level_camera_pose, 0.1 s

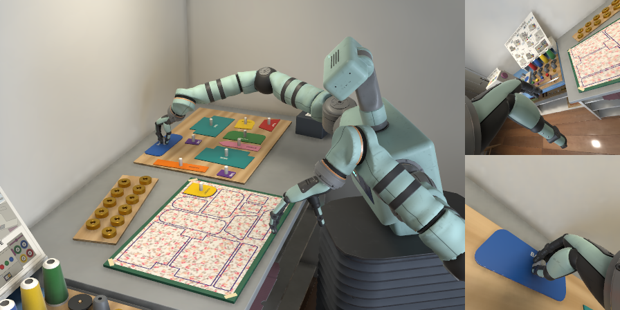R -248 859 1854, 0 100 0, -80 0 60, 5, tips 13 30 105, 20 46 105, 5 49 105. L 133 629 955, 0 100 0, 99 0 14, 81, tips 13 10 103, 18 -89 104, 3 -90 105. Base. Camera 885, 0 44 90, 100 0 0
R438715714500600500420500560005t500500500i500500500m500500500 L533657489500600500599500514081t500500500i500500500m500500500 B500500500

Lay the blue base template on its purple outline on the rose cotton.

R438713713501600500420500560000t500505498i499499499m500499499
